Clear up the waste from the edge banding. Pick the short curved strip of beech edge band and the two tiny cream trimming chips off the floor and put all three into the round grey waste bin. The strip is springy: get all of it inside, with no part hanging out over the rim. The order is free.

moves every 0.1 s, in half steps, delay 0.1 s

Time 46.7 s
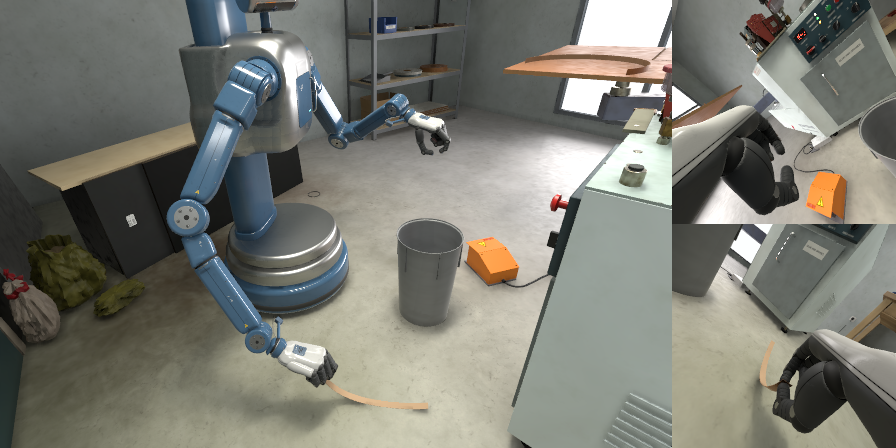C531 R475770452533594492591466478000t525556654i527573656m509564589r486561580l469560572e376633499 L600643635534593488424535555011t525457655i525410657m509438605r486443594l470444584e496648735

R500456500e500458500 L500456502e502458498
R500458500e502460500 L498458502e500458500
R498456500e502460500 L498458502e502460500
R498456502e502460500 L498458502e502460498
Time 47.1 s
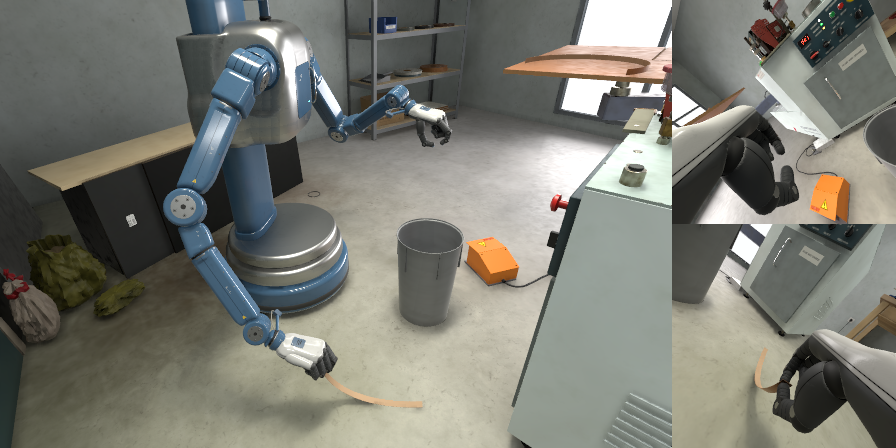C531 R475761452533594492591466478000t525556654i527573656m509564589r486561580l469560572e376624499 L600634635534593488424535555011t525457655i525410657m509438605r486443594l470444584e496639736

R500458500e504460499 L498458500e500460498
R500456500e502460500 L498458500e502460498
R500456500e502460500 L500458502e502460498
R500458502e502460500 L500458502e502460498
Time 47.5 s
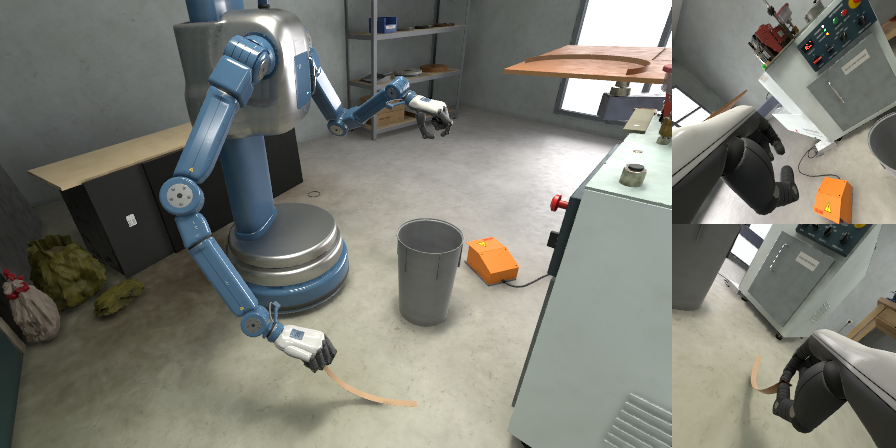C531 R474752452533594492591466478000t525556654i527573656m509564589r486561580l469560572e376615499 L600625635534593488424535555011t525457655i525410657m509438605r486443594l470444584e496631735

R500458502e504462499 L498458502e502460500
R500458500e502462500 L498458502e502460500
R498458500e502462500 L498460502e502460498
R498458500e502462500 L498460502e500460498
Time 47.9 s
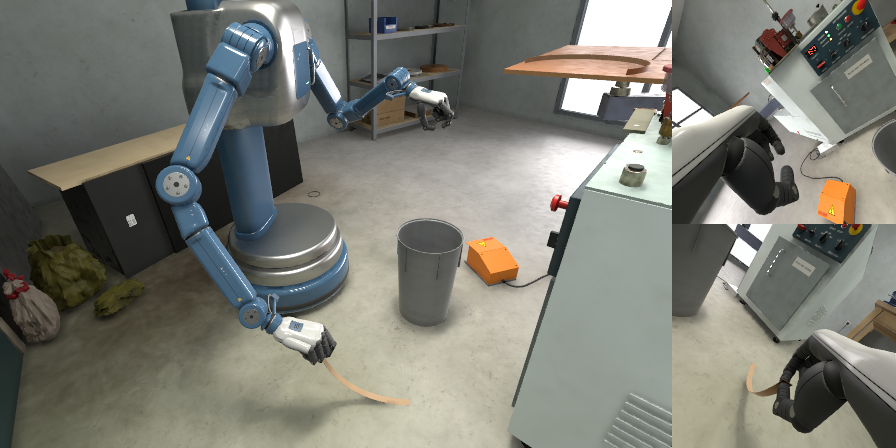C531 R475743452533594492591466478000t525556654i527573656m509564589r486561580l469560572e376607499 L600616635534593488424535555011t525457655i525410657m509438605r486443594l470444584e496622735

R500458500e504460499 L498460502e500460498
R500458502e504462499 L500458502e502460498
R500456502e502460500 L500456500e504458497
R500456500e502460500 L498456500e502458500
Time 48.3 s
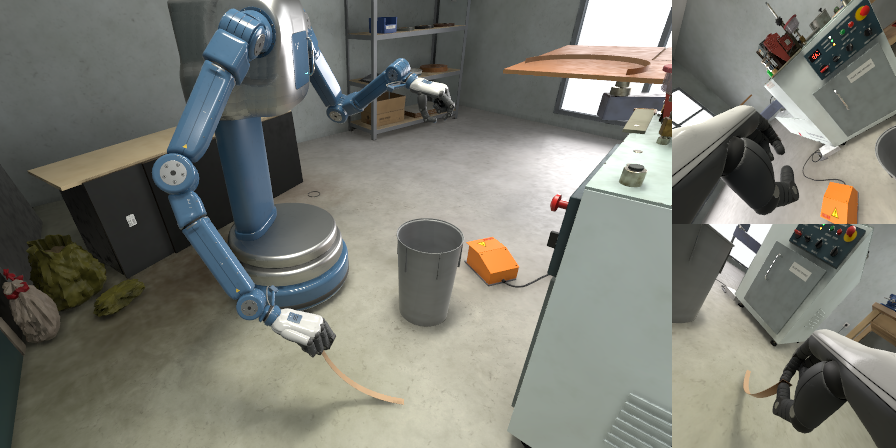C531 R475734452533594492591466478000t525556654i527573656m509564589r486561580l469560572e376598499 L601607635534593488424535555011t525457655i525410657m509438605r486443594l470444584e496613735

R500454500e502458498 L498456502e502458500
R498458500e502460500 L498458502e500460498
R498456500e502460500 L498458502e502460498
R500458502e504462499 L498460502e500460498
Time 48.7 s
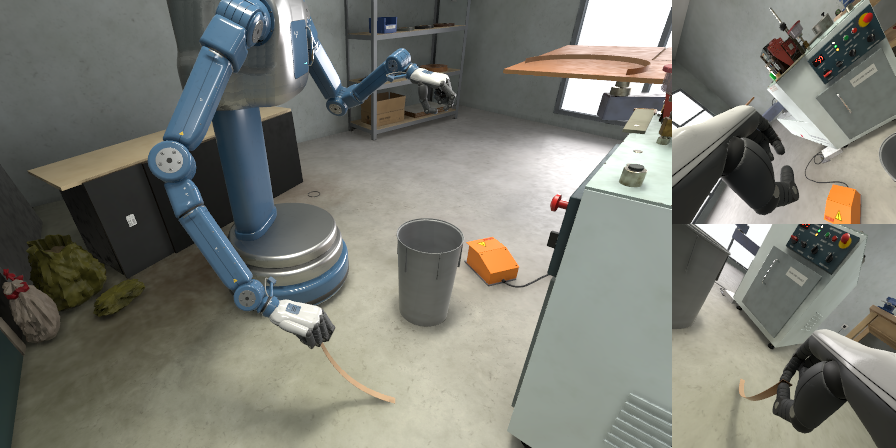C531 R474725452533594492591466478000t525556654i527573656m509564589r486561580l469560572e376589499 L600598635534593488424535555011t525457655i525410657m509438605r486443594l470444584e496604735

R500458500e504460499 L498458502e500460498
R500454500e502458500 L498456502e504458497
R500454502e502458500 L498456502e502458500
R498456502e502458500 L498456502e502458500
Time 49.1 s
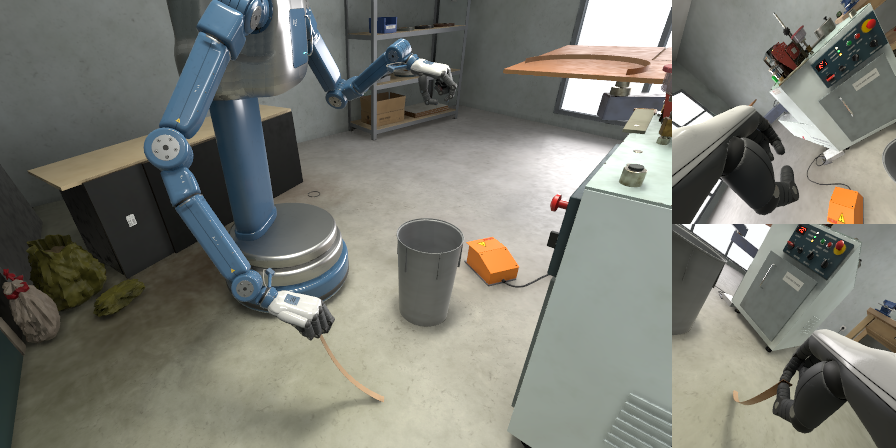C531 R475716452533594492591466478000t525556654i527573656m509564589r486561580l469560572e376580499 L600589635534593488424535555011t525457655i525410657m509438605r486443594l470444584e496595735

R498456500e502460500 L498458502e502458498
R500456500e504460499 L500458502e502458498
R500454502e502458498 L498456502e504458497
R500456502e502460500 L498456502e502460498
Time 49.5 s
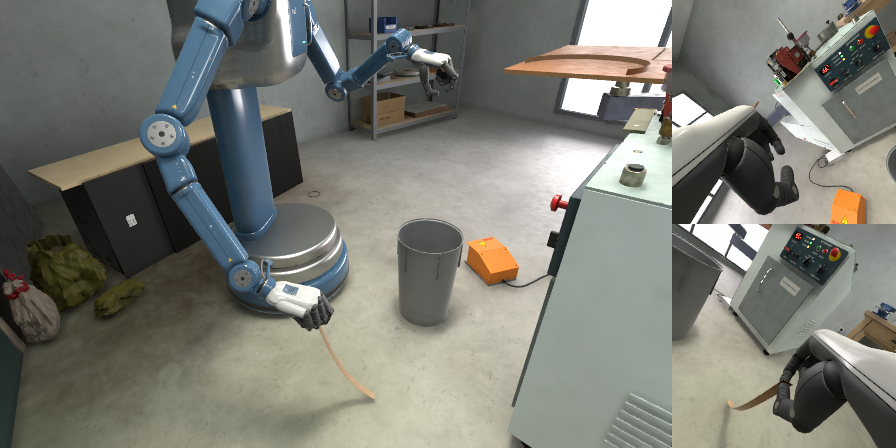C531 R475707452533594492591466478000t525556654i527573656m509564589r486561580l469560572e376570499 L600580635534593488424535555011t525457655i525410657m509438605r486443594l470444584e496586735

R498458500e504462499 L498458502e502460498
R498460500e506462501 L498460502e500460498
R500464500e508464500 L498464502e498460498
R500470502e513470501 L498470502e496462499
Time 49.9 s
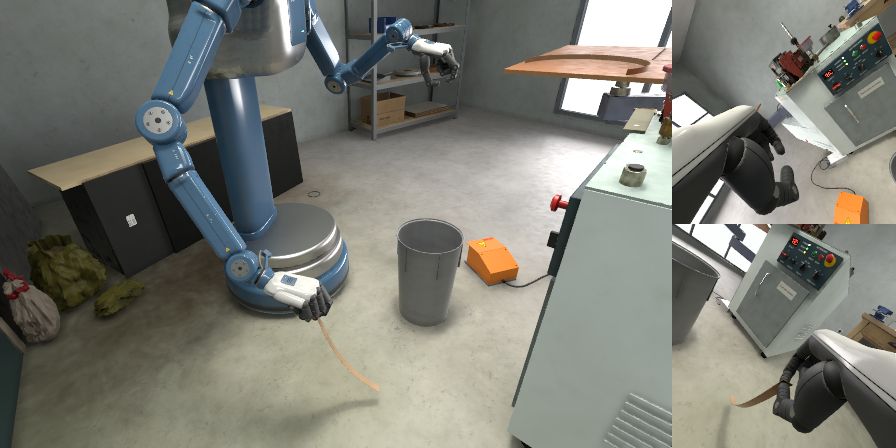C531 R475699452533594492591466478000t525556654i527573656m509564589r486561580l469560572e377562499 L600572635534593488424535555011t525457655i525410657m509438605r486443594l470444584e495577735

R500474502e508476500 L498478502e498472498
R500480500e502484500 L498484502e500484498
R498488500e500492500 L498490502e502494498
Le504498497
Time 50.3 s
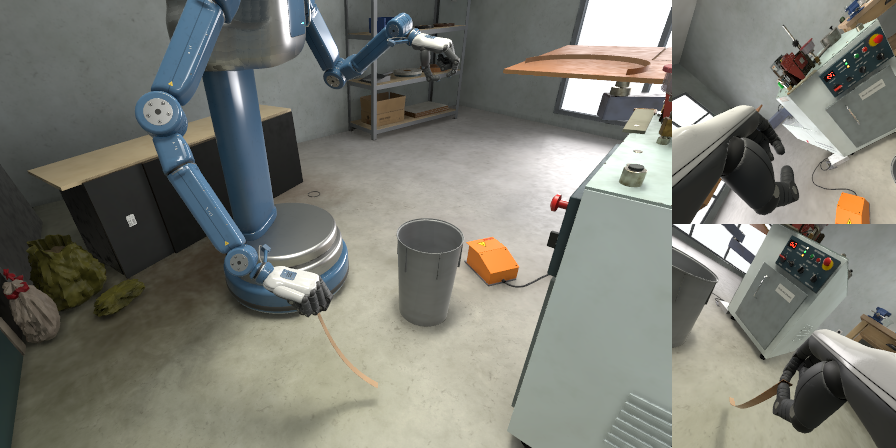C531 R475695452533594492591466478000t525556654i527573656m509564589r486561580l469560572e378558500 L601568635534593488424535555011t525457655i525410657m509438605r486443594l470444584e495573736

hold
hold
hold
R511472512500498498500
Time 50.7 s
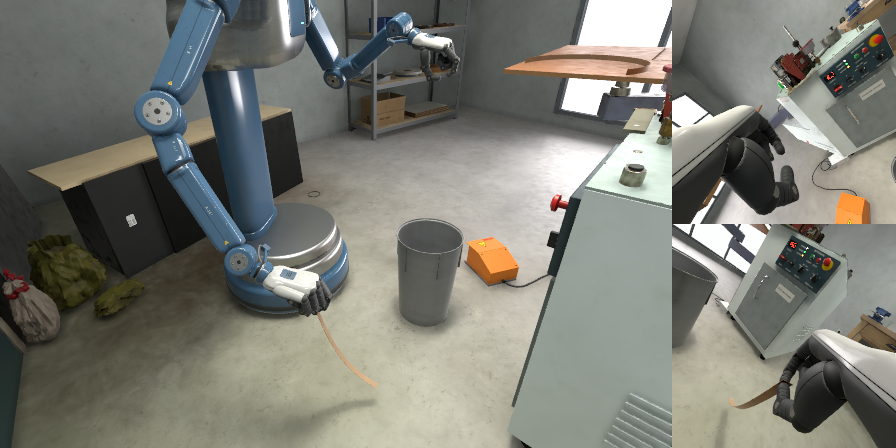C531 R475695452533594492591466478000t525556654i527573656m509564589r486561580l469560572e377558500 L601568635534593488424535555011t525457655i525410657m509438605r486443594l470444584e495573736

R521448524501494496500
R529426533501490496500t503506497
R535414540501488494500 L498498502
R537406541500488492500
